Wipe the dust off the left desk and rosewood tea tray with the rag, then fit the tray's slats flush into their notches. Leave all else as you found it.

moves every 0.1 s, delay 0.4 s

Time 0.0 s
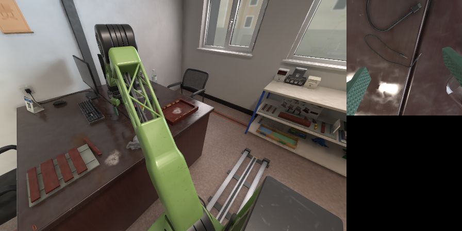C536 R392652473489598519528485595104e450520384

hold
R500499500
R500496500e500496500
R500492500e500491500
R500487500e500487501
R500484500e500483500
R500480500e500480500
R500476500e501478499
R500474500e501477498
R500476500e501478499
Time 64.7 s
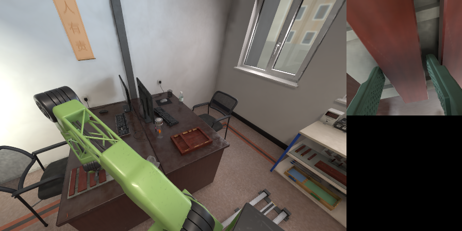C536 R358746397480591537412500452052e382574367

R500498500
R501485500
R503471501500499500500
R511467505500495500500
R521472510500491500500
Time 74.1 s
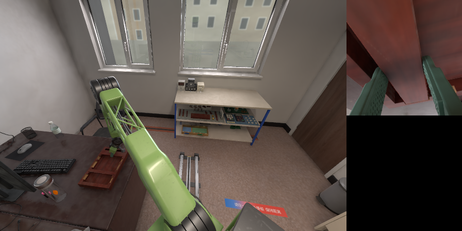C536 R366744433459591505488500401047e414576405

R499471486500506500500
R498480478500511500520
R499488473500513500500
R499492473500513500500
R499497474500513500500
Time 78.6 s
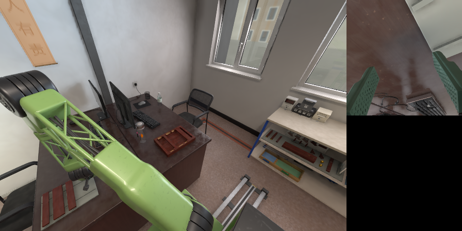C536 R366724372483591538409500459076e384551345

B500500536
B500500528
B500500519
B500500509
hold
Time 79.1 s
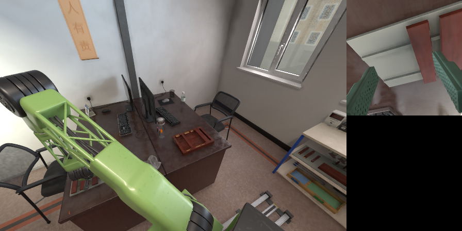C536 R366724372483591538409500459076e384551345

hold
R495506514500500500473
R489513528
R485519539
R484519541
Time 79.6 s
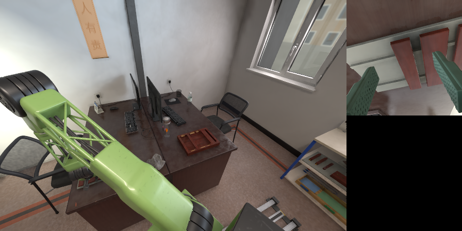C536 R366724372483591538409500459076e384551345

R484519543
R484519542
R487516535
R490512526
R494506514
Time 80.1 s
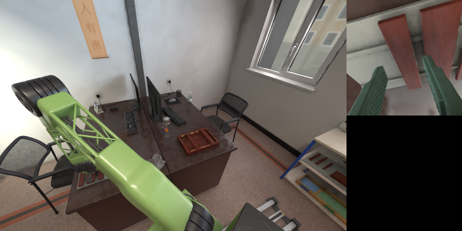C536 R358734393483591538409500460049e384561358

hold
hold
hold
R500509502
R499517504
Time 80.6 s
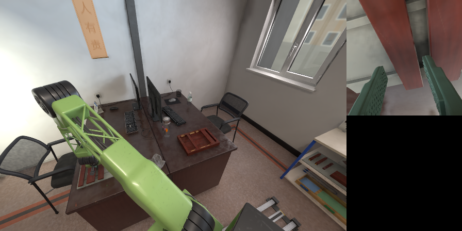C536 R354738403483591538409500459049e385568366

R498521504
R499517502
R500510500
hold
hold
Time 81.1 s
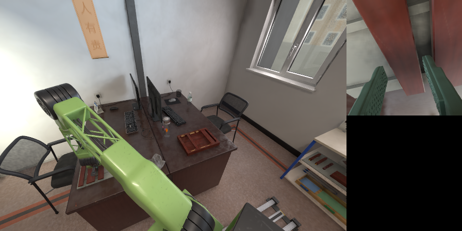C536 R353745404483591538409500459049e383573368

R500499500500500500481
hold
hold
hold
hold
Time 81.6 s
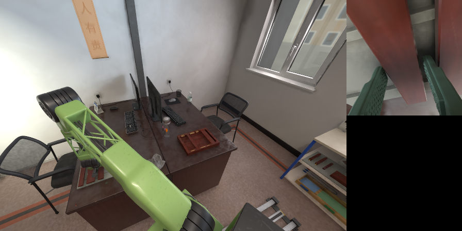C536 R354747404483591538409500459049e382576368

hold
R500497500
R501484500
R504471500500499500500
R516468501500496500500
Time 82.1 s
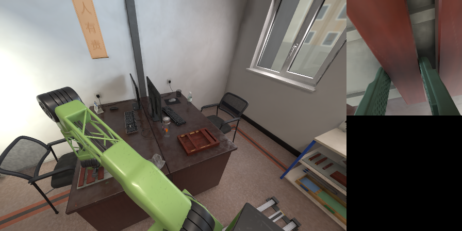C536 R354747404483591538409500459039e382576368

R529474503500493500500
R541482504500490500500
R548488504500489500500
R552492504500488500500
R553492504500487499500
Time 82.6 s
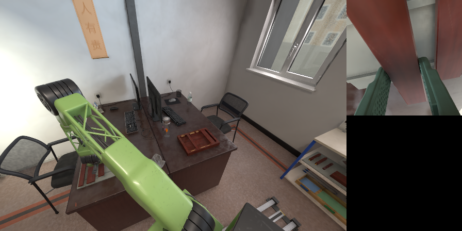C536 R362734405480591537412500453039e390563369

R553492504500487499500
R553492505499488500500
R553492504499488500500
R553491504500487500500
R553491504500487500500
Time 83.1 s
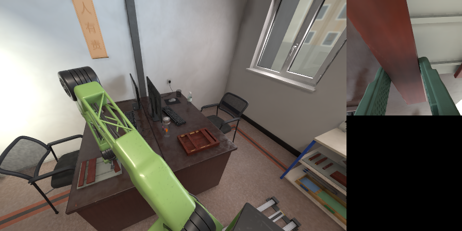C536 R390729407473591531425500433039e407556384

R554492504500487500500
R553492503500488500500
R551492503500488500500
R542493503500490500500
R531495502499493500500
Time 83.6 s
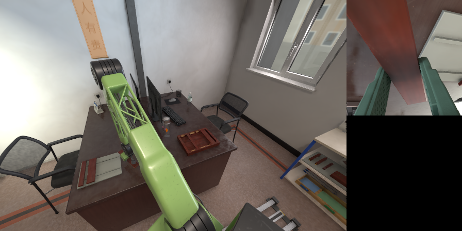C536 R416725409466591524442500419039e431552402

R516498501500496499500
R506499501
hold
R500500500
hold
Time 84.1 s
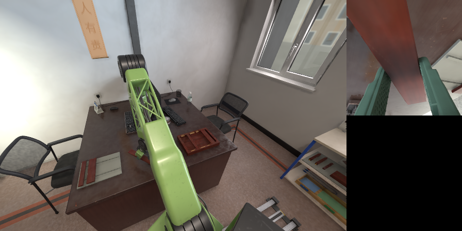C536 R435722411463591519455500410039e452549413

B500500495
B500500485
B500500472
B500500460
B500500449
B500500440
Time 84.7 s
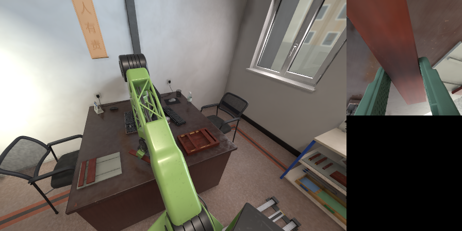C536 R436722411463591519455501410039e452549413

B500500433
B500500428
B500500424
B500500423
B500500423
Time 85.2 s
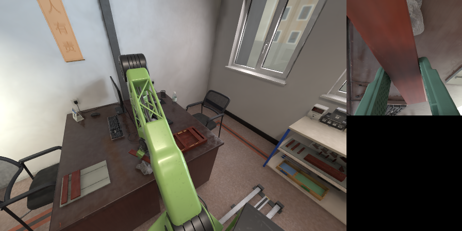C536 R436722411463591519455500410039e452549413

B500500426
B500500431
B500500437
B500500445
B500500456
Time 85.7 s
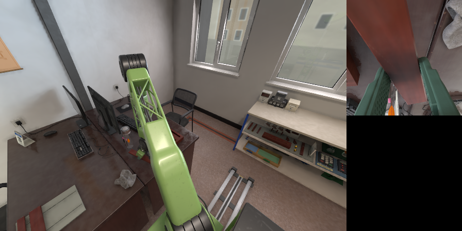C536 R436722411463591519455500410039e452549413

B500500467
B500500479
B500500490
hold
hold
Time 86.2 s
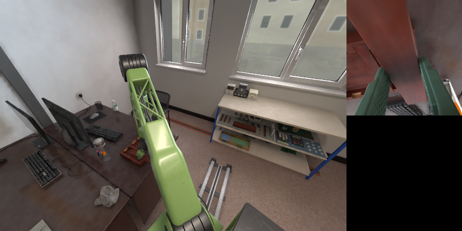C536 R436722411463591519456500410039e452549413

hold
hold
R488504506499500500500
R475509512497500500500
R465513517496500500500
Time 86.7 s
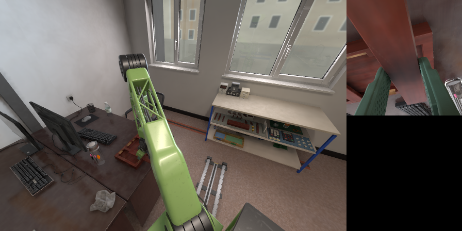C536 R436722411463591519455500410039e452549413

R462513519496500501500
R461514520495500501500
R461514519495500501500
R465515517496500501500
R471516514497500501500
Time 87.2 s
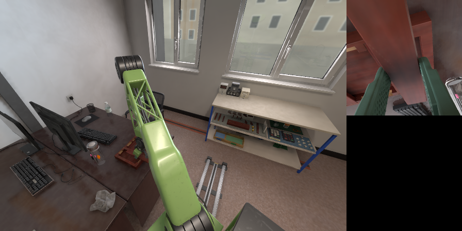C536 R425726416463592515455496411039e444553411

R482518509
R492519504499500500500
R497515502
R499512500
R498506501
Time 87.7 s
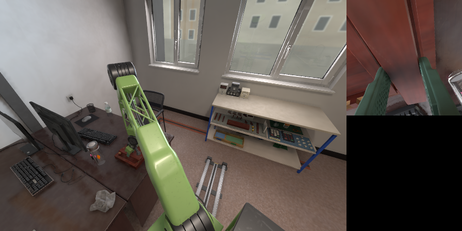C536 R406734425462592507456489411039e435562412

R496502502
R497501502501500501500
R499502501
R500502501501500502500
R500502500501500503500
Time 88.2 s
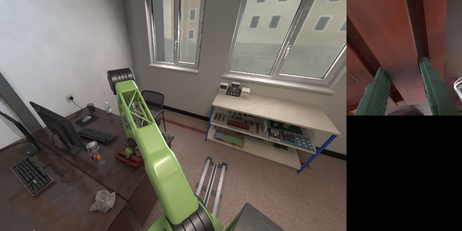C536 R404741426462592507456488411039e433567414

R501501502
R502500503501500500500
R501501503503500499500
R500502501506500497500
R500503501507500497500
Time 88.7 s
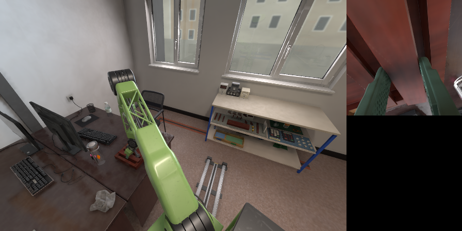C536 R404742426459591508456488411039e434569415

R500505500506500497500
R501507500504500498500
R500506500
R500503500
hold
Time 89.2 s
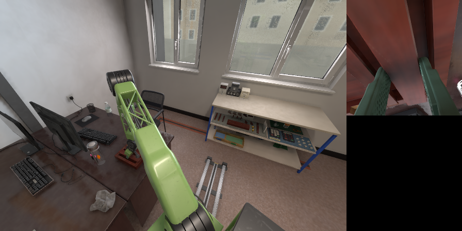C536 R404743427462591517456498410039e430570414

hold
R500502500500500500510
R500498500500500500509
R499485499
R496470497500501500500
R487469487500506500500
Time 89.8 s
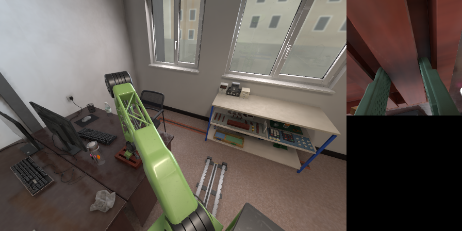C536 R404744427463591518456500410039e429571414

R477478476500511500528
R468486468500514500500
R466490465500516500500
R465493463500516500500
R464494463500516500500
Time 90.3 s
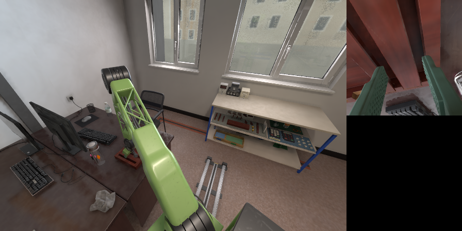C536 R401734423464591520450500413048e425560403

R464493463500516500500
R465493463500516500500
R465493463501517500500
R465493464501517500500
R466494464500516500500
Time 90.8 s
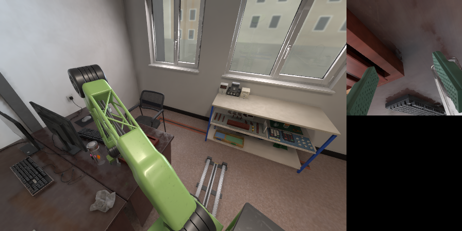C536 R382729404471591530427500432076e402556379

R469494467500514500500
R475495473500511500500
R483496481500508500500
R491498491500505500500
hold
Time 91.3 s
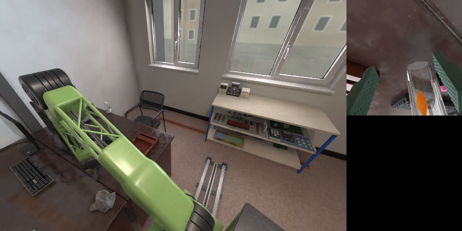C536 R362725382483591538409500459076e386553351

hold
hold
hold
hold
hold
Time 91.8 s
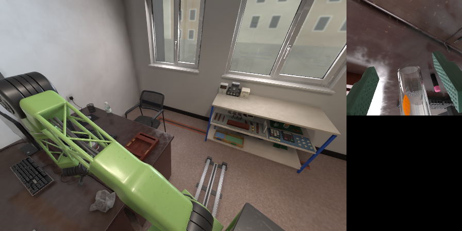C536 R358724377486591540406500467076e383552344

R501500500
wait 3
B500500503
B500500511
B500500522
B500500533
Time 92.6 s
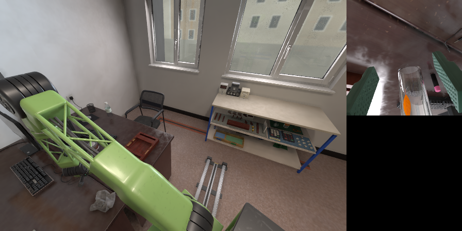C536 R358724377486591540406500466076e383552345

B500500544
B500500554
B500500562
B500500569
B500500574
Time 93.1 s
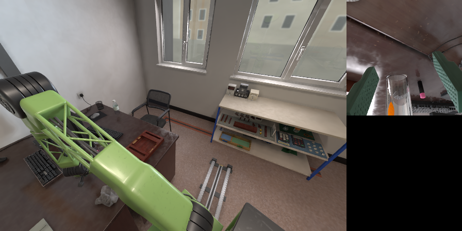C536 R358724377486591540406500466076e383552344

B500500577
B500500578
B500500578
B500500576
B500500572
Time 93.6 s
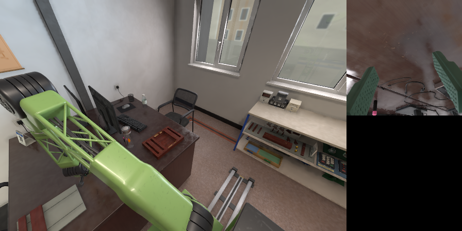C536 R358724377486591540406500466076e383552344

B499500567
B499500560
B501500551
B501500541
R500500501 B499500530
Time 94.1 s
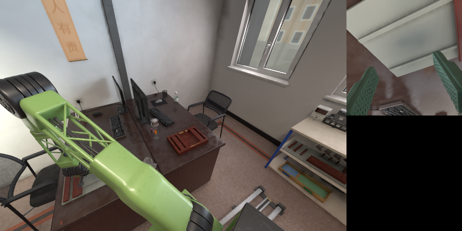C536 R358724377486591540406500467076e385552348

B499500519
B500500508
hold
hold
hold
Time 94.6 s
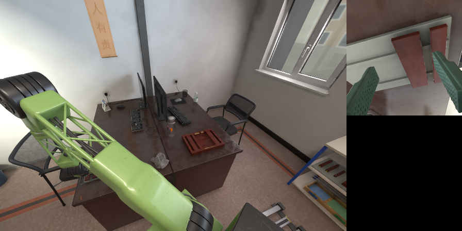C536 R358724377486591540406500466076e383552345

hold
hold
R495506514500500500489
R490513528
R488518538
R487518541
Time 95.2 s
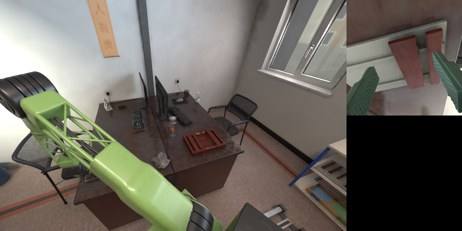C536 R358724377486591540406500466076e383552345

R485518543
R486519542
R488515535
R491511526
R495505514
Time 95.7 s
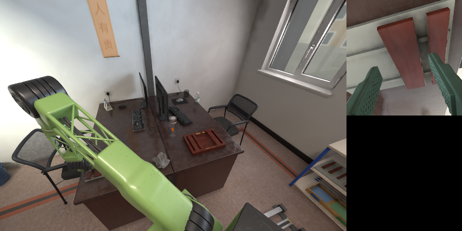C536 R351733396486591540406500467065e383563358

R498502504500499500500
hold
hold
R500508502
R499517504
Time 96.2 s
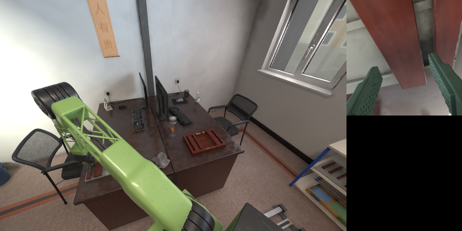C536 R347738408486591539406500466065e384569366

R498521504
R499517501
R500510500
hold
hold
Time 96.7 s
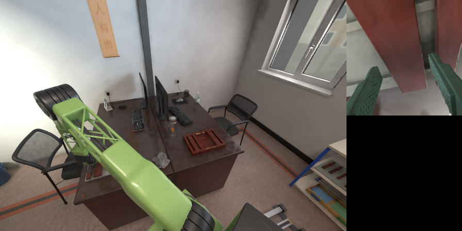C536 R347744409486591539406500466065e382575367

R500499500500500500481
R500500500
hold
hold
hold
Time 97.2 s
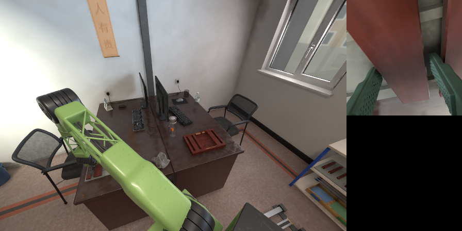C536 R347746409486591539406500466065e381577368

hold
R500497500
R501484500
R504471501500499500500
R515467502500495500500
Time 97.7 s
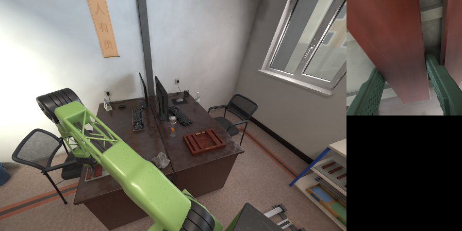C536 R347746409486591539406500466055e381577368

R527474504500491500500
R534483507500489500500
R536490507500489500500
R537495506500488500500
R541494507500487500500
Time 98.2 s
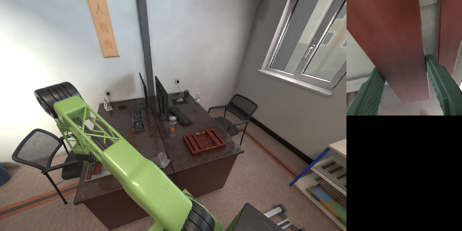C536 R353734410483591538409500459055e389565369

R545492507500485500500
R549492508500484500500
R551492508500484500500
R552492508499483500500
R553492508499483500500
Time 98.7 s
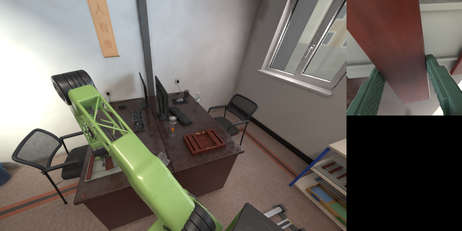C536 R374730414474591534421500438055e403558382

R553492508500483500500
R553491508500483500500
R551491508500484500500
R549492508500485499500
R540494506500487499500
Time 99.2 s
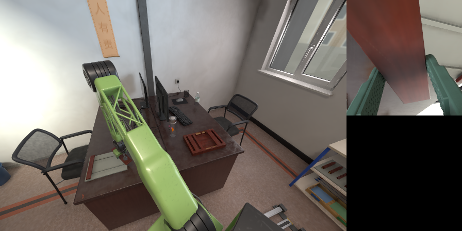C536 R399726418466591525442500419055e428552400

R529496504500491500500
R515498502500495500500
hold
hold
hold
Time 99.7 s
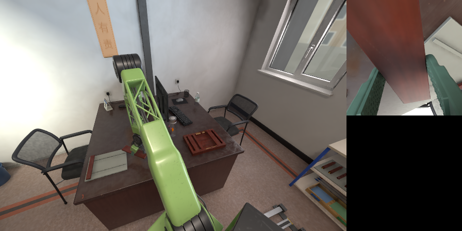C536 R425722422460591514467500406055e451549412

hold
B500500498
B500500491
B500500481
B500500471
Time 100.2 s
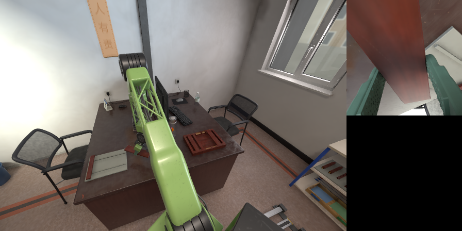C536 R426721423460591513469500405055e453548412

B500500461
B500500452
B500500444
B500500437
B500500430
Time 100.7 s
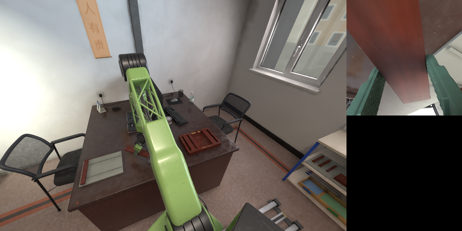C536 R427721423460591513469500405055e453548412

B500500425
B500500422
B500500421
B500500420
B500500420
